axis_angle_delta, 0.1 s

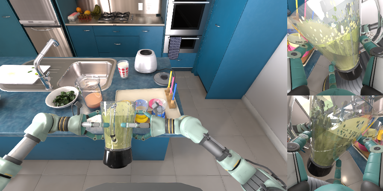R 456 56 143, 16 97 -20, 55 -25 -80, 119, tips 0 -74 146, 53 45 145, -43 39 146. L 457 160 141, 9 -98 -19, -55 -21 81, 120, tips 0 75 146, 48 -48 145, -45 -41 145. Base. Head 0 43. Camera 112 2 643, 73 0 -69, 0 -100 0

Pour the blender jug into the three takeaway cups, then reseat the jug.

right position: -0.3 1.3 -0.2; rotation: 0.20 -0.98 0.10 4.9; gripper: 10.3; thumb: 0.0 0.7 0.2; index: -0.2 -1.5 0.2; middle: 0.0 -1.5 0.1
left position: -0.1 -1.4 0.0; rotation: -0.19 -0.97 -0.14 5.4; gripper: 10.4; thumb: 0.0 -0.8 0.2; index: 0.2 1.9 0.3; middle: 0.1 1.6 0.1
base: 0.0 0.0 0.0
